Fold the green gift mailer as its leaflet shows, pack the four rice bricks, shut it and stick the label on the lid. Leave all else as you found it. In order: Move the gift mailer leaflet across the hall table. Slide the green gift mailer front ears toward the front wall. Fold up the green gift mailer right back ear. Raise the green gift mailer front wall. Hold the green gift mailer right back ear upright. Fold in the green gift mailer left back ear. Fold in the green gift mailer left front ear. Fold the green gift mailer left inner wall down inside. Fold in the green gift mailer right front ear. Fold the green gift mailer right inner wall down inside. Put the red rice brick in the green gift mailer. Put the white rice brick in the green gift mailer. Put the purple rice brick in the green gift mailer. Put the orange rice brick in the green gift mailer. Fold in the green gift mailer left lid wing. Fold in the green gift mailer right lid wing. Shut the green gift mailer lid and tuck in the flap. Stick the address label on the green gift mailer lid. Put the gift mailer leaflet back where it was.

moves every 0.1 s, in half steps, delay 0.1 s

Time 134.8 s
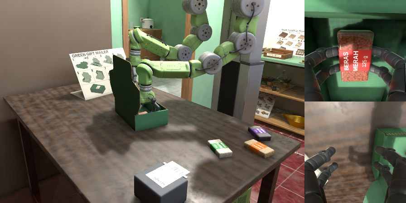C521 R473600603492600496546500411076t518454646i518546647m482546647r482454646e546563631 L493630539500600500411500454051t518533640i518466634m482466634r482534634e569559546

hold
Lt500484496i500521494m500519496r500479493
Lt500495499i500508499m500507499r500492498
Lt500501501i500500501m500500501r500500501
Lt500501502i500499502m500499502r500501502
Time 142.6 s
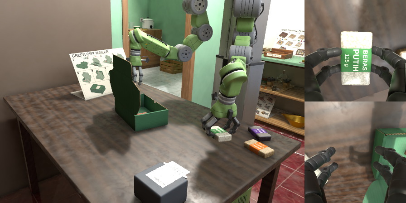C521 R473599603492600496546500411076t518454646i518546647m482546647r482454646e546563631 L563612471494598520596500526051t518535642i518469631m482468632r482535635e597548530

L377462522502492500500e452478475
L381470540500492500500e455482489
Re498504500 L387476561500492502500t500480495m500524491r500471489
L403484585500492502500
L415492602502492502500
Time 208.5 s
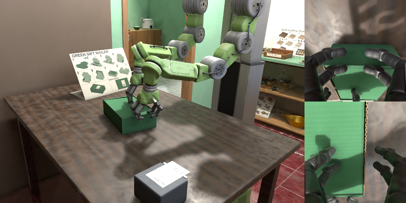C521 R484611553499600499589502546075t518454647i518546646m482545646r482457646e536554610 L493616512488597522411500454031t518523631i518477630m482478631r482524631e569562531

R479452514502500500500t500501500r500498500 L513454469510486503500t500489495i500516493m500516492r500483492
R462442520r500503499 L527454446523470506500t500485493i500522488m500522487r500477487
R443452524500500504500r500504499 L540472426537452510500t500501502i500497503m500496503r500503503
R425466523497500506500r500503500 L545490412547440513500m500489506r500510506
R413476521497500506500 L546502402555432514500
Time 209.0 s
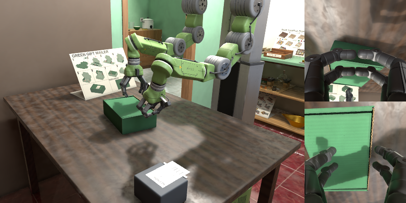C521 R475601557498600499589502546073t518455647i518545646m482545646r482455646e533550610 L498607500477591535425506434007t518514628i518490626m482490626r482511626e572560526

R409480521497500506500 L546506402557430514500
R411480523497500508500 L546506404555432516500
R413478525497500508500 L548504406553432515500i500499500
R413476525495500508500 L547502408553432515500
R413476525495500508500 L547502408553430513500
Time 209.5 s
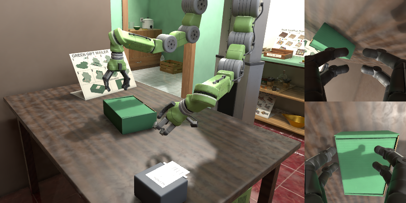C521 R451596562494600497589507546073t518456647i518545646m482545646r482456647e520545608 L509608475439563548471539413023t518520631i518481631m482481630r482520630e583560513

R421480522497500508500 L545504410553430513500
R434484517497500508500 L545504410555430516500
R459490512 L545506412553432515500
R483494506 L545504412553430515500
R498498504 L543502414553430513500
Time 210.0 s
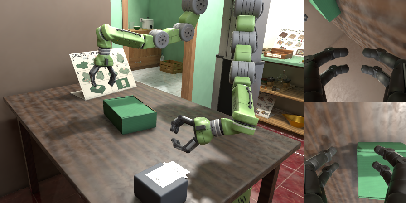C521 R435592566490599494588512546073t518456647i518545646m482545646r482456647e509540607 L519608451409534525511577437023t518520631i518480631m482481630r482520630e594561506

L543502414555430514500
L541502416553432513500
L538502417551432513500
L531500429543442512500
L524500446535452510500
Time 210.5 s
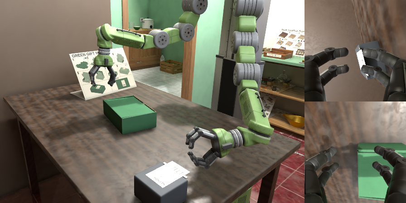C521 R435592566489599494588512546073t518456647i518545646m482545646r482456647e508540607 L530609427404521480523597491023t518520631i518480631m482481630r482520630e600563508

L513498469521470506500
L503498490
L498498500500496500500
L498498504
hold
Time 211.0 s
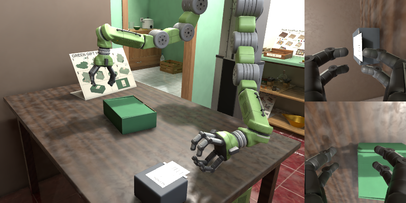C521 R435592566489599494588512546073t518456647i518545646m482545646r482456647e508540607 L533609420408520466519598507023t518520631i518480631m482481630r482520630e600565511

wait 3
R502498504 L500496504
hold
R502498504
hold
hold
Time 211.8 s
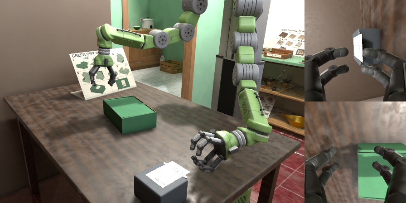C521 R435592566489599494588512546073t518456647i518545646m482545646r482456647e509540608 L533609420408520466519598507023t518520631i518480631m482481630r482520630e600565512

L480512494
L463524488
L453528485
L455524485
L457516486
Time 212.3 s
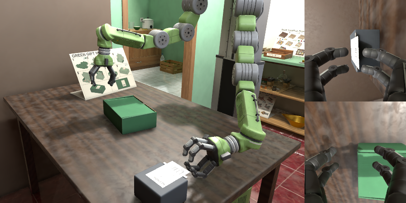C521 R435592566489599494588512546073t518456647i518545646m482545646r482456647e509540608 L525614418408520466519598507023t518520631i518480631m482481630r482520630e597563506

L463508488
L476502496
hold
hold
hold
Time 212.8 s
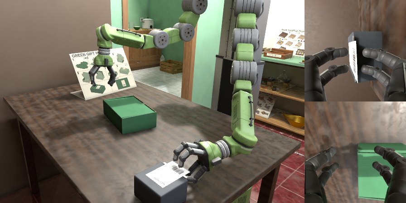C521 R435592566489599494588512546073t518456647i518545646m482545646r482456647e509540608 L519616415408520466519598507023t518520631i518480631m482481630r482520630e592559499

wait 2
Lt500494500i500505500m500505500r500495500
hold
Li500505500m500505500
Lt500497500i500505500m500505500r500495500
Lt500498500i500505500m500505500r500495500
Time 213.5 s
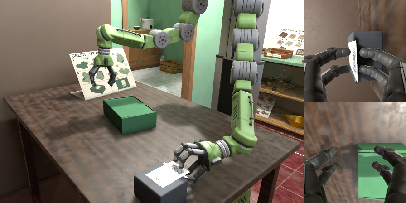C521 R435592566489599494588512546073t518456647i518545646m482545646r482456647e509540608 L519616415408520466519598507014t518514631i518485631m482485630r482516630e592559499

Lt500497500i500505500m500505500r500495500
Lt500497500i500505500m500505500r500495500
Lt500496500i500505500m500505500r500495500
Lt500496500i500505500m500505500r500495500
Lt500496500i500505500m500504500r500495500
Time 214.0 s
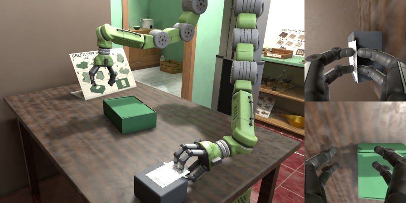C521 R435592566489599494588512546073t518456647i518545646m482545646r482456647e509540608 L519616415408520466519598507003t518510631i518491631m482492631r482509631e592559499

Lt500495500i500501500m500501500
Lt500498498i500505497m500505497r500495497
Lt500493494i500514491m500513491r500488491
Lt500489490i500521484m500521484r500481485
Lt500487490i500522483m500521484r500479484
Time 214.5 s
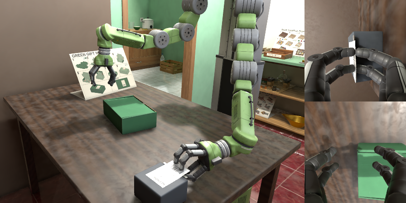C521 R435592566489599494588512546073t518456647i518545646m482545646r482456647e509540608 L519616415408520466519598507000t518507631i518493631m482493631r482507631e592559499

Lt500488491
hold
hold
L500494502
L498482502
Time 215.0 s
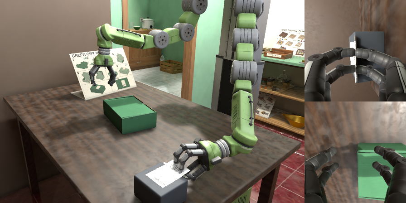C521 R435592566489599494588512546073t518456647i518545646m482545646r482456647e509540608 L519615415408520466518598507000t518505629i518493630m482494630r482506630e592559499

L494466499500500496500
L490456499501500494500
L484448500503502490500
L477440506506502482500
L469440525508502481500
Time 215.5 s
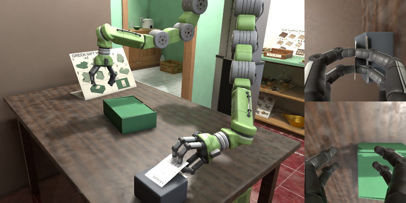C521 R435592566489599494588512546073t518456647i518545646m482545646r482456647e509540608 L516606415409526467524597509000t518505629i518494630m482494630r482506630e592560505

L458456554508502485500
L454474578507502491500
L449480587505502492500
L449486591505504494500
L449486591506504497500
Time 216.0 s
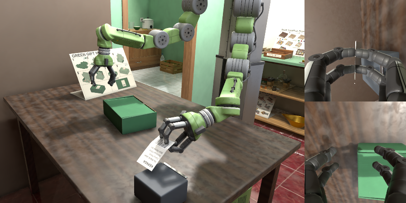C521 R435592566489599494588512546073t518456647i518545646m482545646r482456647e509540608 L506599428413538469535593515000t518505629i518494630m482494630r482506630e591560517

L451488590506504497500
L451486590506504497500
L451488592504504496500
L449486591504504496500
Re498500500 L449488589506504497500t501490493e499486530
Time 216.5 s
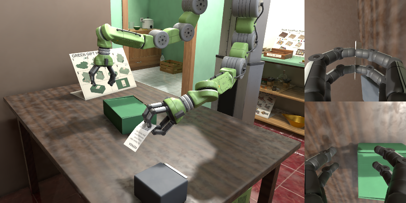C521 R435592566489599494588512546073t518456647i518545646m482545646r482456647e509540607 L493596451414543474539590518000t518505629i518494630m482494630r482506630e592561530

L449486589506504497500
L453488590506504497500
L455488592505504494500
L456486594507504495500
L462486597507504495500
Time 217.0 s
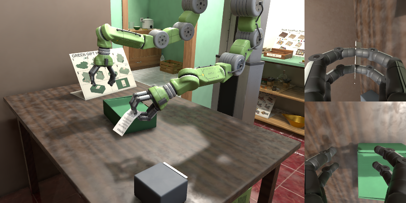C521 R435592566489599494588512546073t518456647i518545646m482545646r482456647e509540607 L480593474415548478543587521000t519506630i518494630m482494630r482506630e592558538

L470488598507506495500
L478488598507506495500
L484488601509506495500
L492488604509504495500
L496488602509504495500
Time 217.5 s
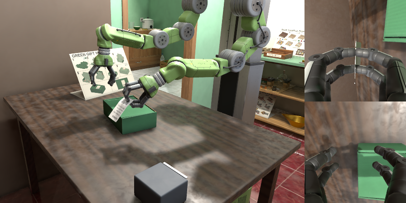C521 R435592566489599494588512546073t518456647i518545646m482545646r482456647e509540607 L472590499417553484549584525000t519506630i518494630m482494630r482506630e594555543

L498488602507506495500
L498490602509506493500
L496490604509506493500
L496488604509504493500
L498488602509504495500
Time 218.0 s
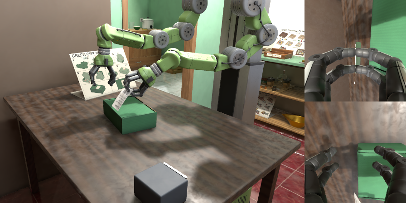C521 R435592566489599494588512546073t518456647i518545646m482545646r482456647e509540607 L471588525419559491554579529000t519506630i518494630m482494630r482506630e597553547

L499490594507506495500
L500490582507506495500
L500492558
L501496528
hold
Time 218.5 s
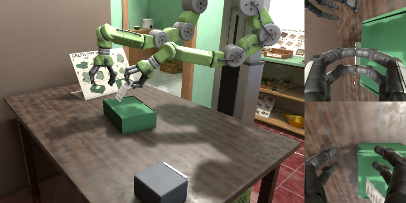C521 R435592566489599494588512546073t518456647i518545646m482545646r482456647e509540607 L470586548422562497559575531000t519506630i518494630m482494630r482506630e596551549

hold
hold
hold
L502500500
L504500498t499490493m500520483
L504500498
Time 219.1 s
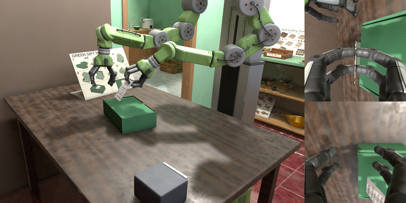C521 R435592566489599494588512546073t518456647i518545646m482545646r482456647e509540607 L470586548422562497559575531000t519506630i518494630m482494630r482506630e596551549

hold
hold
L494518497502500496500
R504500498 L488536495505500492500
R512506479 L490544495505502492500
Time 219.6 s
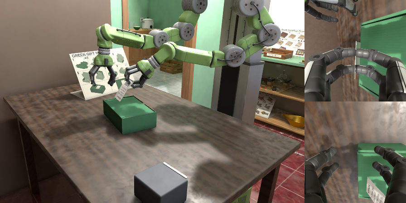C521 R435592566489599494588512546073t518456647i518545646m482545646r482456647e509540607 L470587548422563497559574532000t518506630i518495630m482494630r482506630e595551549

R521512456 L500542500503502492500
R533518433 L512538505503500494500
R540522418 L519532508503500494500
R543526410 L521528510505500494500
R541528412 L517526510505500494500
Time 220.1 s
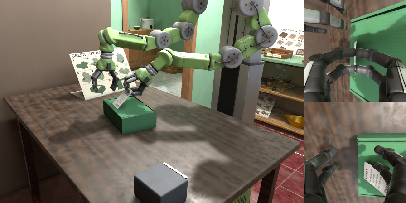C521 R440596554489599495588512546073t518456647i518545646m482545646r482456647e511540602 L470598548427568500564569534000t518506630i518495630m482494630r482506630e593552549

R538530423 L515528508503500492500
R532534441 L514526505503500492500
R523540468 L510516505
R517542490
R510536503
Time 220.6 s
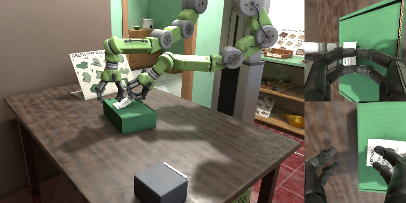C521 R449605537489599495588512546073t518456647i518545646m482545646r482456647e512538592 L473605549430572502568564536000t518506630i518495630m482494630r482506630e594553549

R506526505
R502514504m500499501
Ri500499501m500498501
Ri500499501
hold
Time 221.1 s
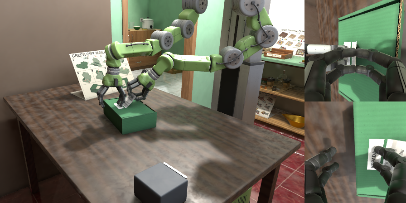C521 R450609537490599494588512546073t518456647i518545646m482545646r482456647e513539592 L473605550430572502568565536000t518506630i518495630m482494630r482506630e594553549

Rm500498501 Lt500492495i500516489m500516488r500484488
Ri500498501 Lt500497499i500506497m500506497r500494497
Lt500501500i500499500m500499500r500500501
Lt500502500r500501500
Rm500498501 Lt500502500i500498500m500498500r500502500
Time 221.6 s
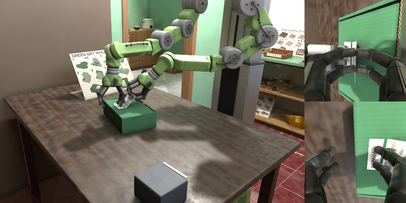C521 R450609537490599495588511546073t518456647i518545646m482545646r482456647e512539592 L473604549430572502568565536000t518507630i518494631m482494631r482506630e594553549

Rm500498501 Lt500503500i500497500m500498500r500503500
Lt500506500i500493500m500493500r500507500
Rm500497501 Lt500513501i500488500m500488500r500513500
Ri500498501 Lt501518501i500487500m500487500r500518499
Lt501516500i500490500m500490500r500516498
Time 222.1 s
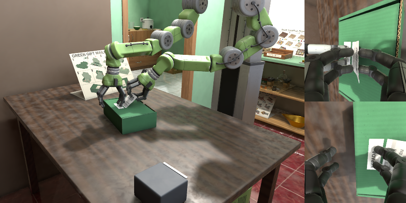C521 R450609537490599495588511546073t518456647i518545646m482545647r482456647e512539592 L473604549430572502568565536011t518514631i518488630m482487631r482513631e594553549

Lt501512500r500511498
Lt500512502i500503499m500503499r500500498
Lt500498501i500513494m500514494r500485494
Rm500496501 Lt500487497i500521489m500521489r500475489
L502498502t500482495i500520488m500521488r500475487
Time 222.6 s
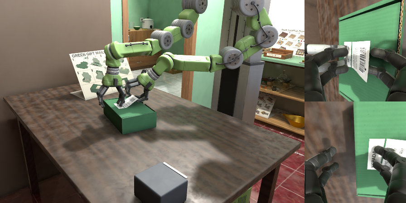C521 R450609536490599495588511546073t518456647i518545647m482545647r482456647e512539592 L473605549430572502567565536036t519534633i518482629m482482629r482524630e594553549

Rm500496500 Lt500487496i500515493m500515493r500481490
Lt500501501i500481509m500480509r500514505
Rm500495500 Li500475511m500476510r500517506
Ri500497501 Li500474510m500473509r500520506
Li500490502m500490502r500515503
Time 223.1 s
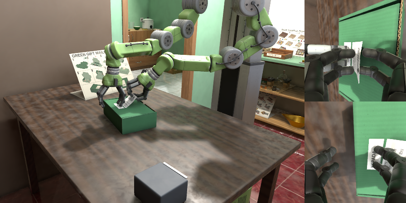C521 R450609537490599495588511546073t518456647i518544647m482544647r482456647e512539592 L473604549430572502567565536019t519521630i518486628m482485629r482517629e594553549

L500500502i500499499m500500499
L510498505i500503499m500505499r500504500
Ri500498500 L519492510r500501500
Rm500498500 L527490513r500498499
L531488513r500497498
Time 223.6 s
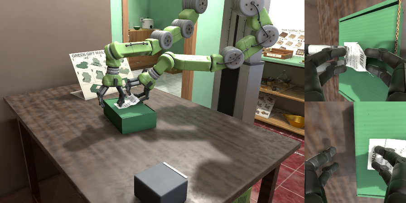C521 R450609536490599495588511546074t518456647i518546647m482543647r482456647e512539592 L474604550430571502567565536030t519523631i518477630m482477631r482530634e595553549

R504512504i500495501 L533488511r500496497
Rm500499501 L533484511r500496496
L535482508r500496497
Ri500499501m500502501 L536476506r500497498
Ri500500501 L538476504r500497499
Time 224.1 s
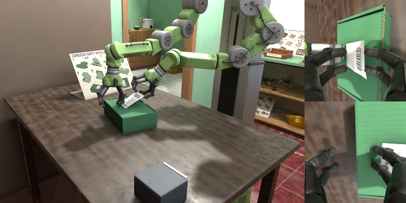C521 R450609537490599495588511546071t518456647i518543647m482541647r482456647e513539592 L482600553430571502567565536029t519522631i518477631m482478631r482525630e603552549

Rm500503500 L536476502
Rm500504500 L524486500e522502498
Ri500500501 Lr500499500
Rm500504500
Rm500505500 Lr500500501
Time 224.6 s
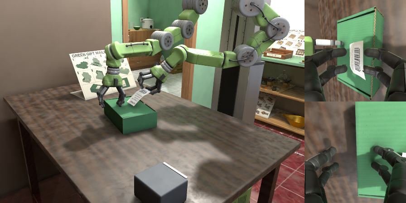C521 R450609537490599495588512546071t518456647i518543647m482542647r482456647e513540592 L489596553430572502568565536029t519522631i518477631m482478631r482522629e610551548

Ri500501500
hold
hold
Rm500504501 L500500502
Ri500501501
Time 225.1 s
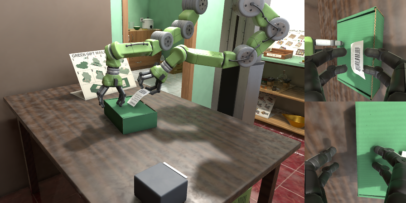C521 R450609536490599495588512546072t518456647i518544646m482544646r482456647e513540592 L489596553430572502568565536029t519522631i518477631m482478631r482522630e609551548

Lr500500501
hold
Ri500501501
hold
Lr500501500
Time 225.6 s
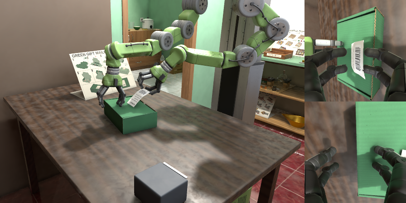C521 R450609536490599495588512546072t518456647i518544647m482544647r482456647e512540592 L489596554430572502568565536029t519522631i518477631m482478631r482522631e609551548

hold
R504502502m500504500 L500494502
R504486502500498502500 L500484502r500500499
R498468500i500502500m500504500 L502474500e498502500
R490452495m500499500 L502470500e498504500
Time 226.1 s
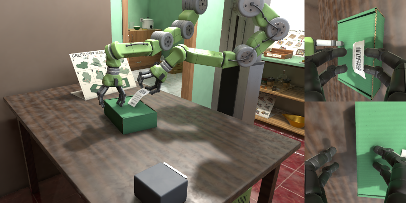C521 R450609537490599495588511546072t518456647i518544647m482546647r482456647e513540592 L489595554430572502568565536029t519522631i518477631m482478631r482523631e609551548

R486452495i500500499 L502478502e496504500
R483456492m500497500 Le496500500
R484468494 L502498502
R492484497
hold
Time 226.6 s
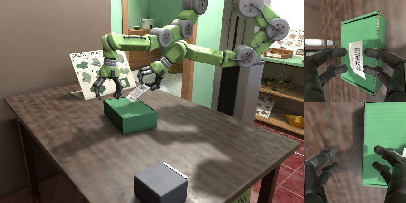C521 R446598535489599495588512546073t518456647i518544646m482545647r482456647e510535590 L489591554430572502568564536029t519522631i518477631m482478631r482523630e609551548

hold
hold
hold
hold
hold
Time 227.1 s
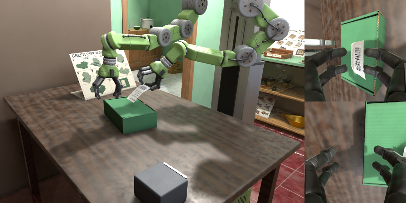C521 R446598535489599494588512546073t518456647i518544646m482545647r482456647e510535590 L489591554430572502568565536029t519522631i518477631m482478631r482523630e609551548

R492498495t500496500i500504500m500503500r500496500 L488502499500502500500t500497500i500503500m500504500
R485496492t500491500i500509500m500509500r500491500 L476506496500504500500t500495500i500505500m500505500
R486496495t500486500i500514500m500514500r500485500 L471508493500506500500i500505500m500505500
Rt500484500i500517500m500517500r500483500 L471508493500506500500t500497500i500505500m500505500
Rt500486500i500515500m500515500r500485500 L470506495500506500500t500498500i500504500
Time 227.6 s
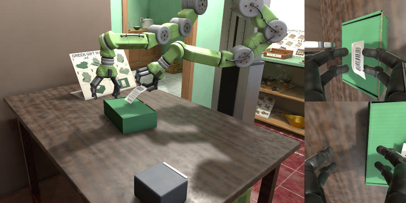C521 R444598533489599494588512547089t518447647i518552647m482552647r482448647e508532589 L485592553431572504569564534021t519518631i518481631m482482631r482523630e605552549

Rt500490500i500510500 L470506495500506500500t500498500
L472508495500506500500t500502500i500501500r500499500
L474508495500506500500t500499498i500505497m500506497r500493498
L482504496t500493495i500513492m500513492r500486493
Lt500487492i500519488m500519487r500480489
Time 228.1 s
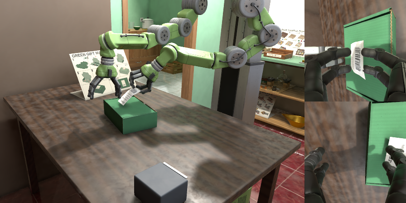C521 R444598533489599494588512546119t518432647i518567647m482567647r482433647e508532589 L477594551431572508570564530016t519518630i518485630m482486630r482521630e597553548

Li500516490m500516490r500483491
Lt500504504i500490507m500489507r500504506
Li500489507m500486508r500506508
Lm500484508r500508507
Lm500494503r500506505
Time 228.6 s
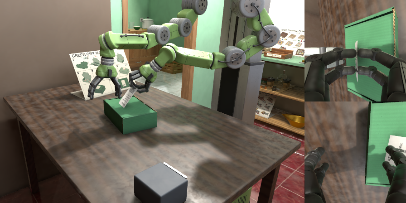C521 R444598533489599494588512546120t518432647i518568647m482567647r482433647e508532589 L476594551431572508571564530005t519512629i518491628m482490629r482512629e596553548

Lm500500499
hold
Lm500502499r500500499
Lr500499499
R496498498498500502500 L500492500498498504500r500498498
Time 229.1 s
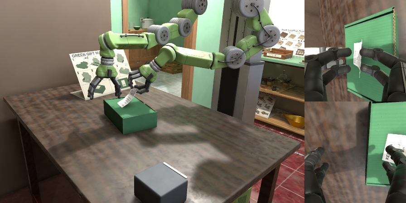C521 R444598533489599494588512546120t518432647i518568647m482567647r482433647e508532589 L476594551431572508571564530013t519515630i518486630m482484630r482518634e596553548

R486498495497500506500 L496482500495492508500r500498498
R486498495497500506500 L488480497495490510500
R494498497 L480482494497492510500r500498498
L479488492497496510500
L477492490495498508500
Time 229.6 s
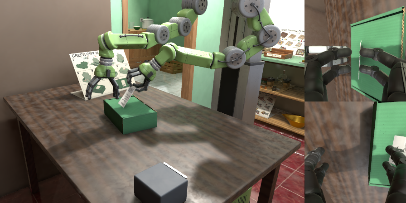C521 R441598532486599493587515546120t518432647i518567647m482567647r482433647e507531588 L473591550427568502565569532013t519515630i518486630m482485631r482515631e596553549

L483494490495500506500
hold
hold
L502498502
hold
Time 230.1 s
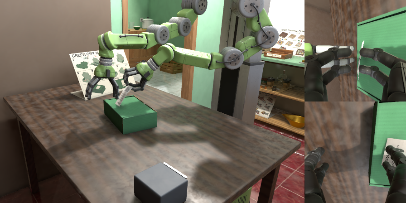C521 R441598532486599493587515546120t518432647i518567647m482567647r482433647e507531588 L470590548424565500562572531013t519515630i518486630m482485631r482515630e594553549

hold
hold
L502498502505494511500
L504496502508490519500
L506500501510488521500r500500501
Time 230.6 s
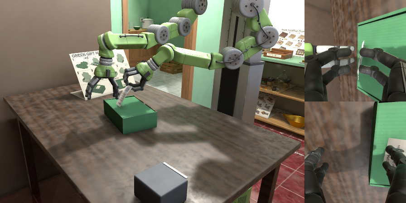C521 R441598532486599493587515546120t518432647i518567647m482567647r482433647e507531588 L469590548422562500558574534013t519515630i518486630m482485631r482515630e597555549

L506504501510488521500
L506514503507492513500
L506520503504496504500
L506524505502498496500
R502500502 L510530505505500490500
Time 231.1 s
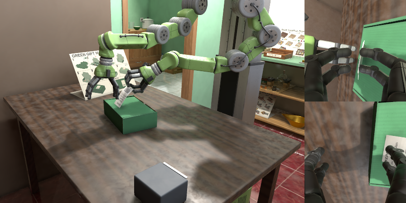C521 R441598532486599493587515546120t518432647i518567647m482567647r482433647e507531588 L470592548415553498548578542013t519515630i518486630m482485631r482515631e600557549

R506506503 L513528507507500487500
R512512505500500498500 L515526508507500487500
R513516507 L515526508505500486500r500500499
R513516507502500498500 L513526507505500486500
R513516507502500496500 L511524507507500487500
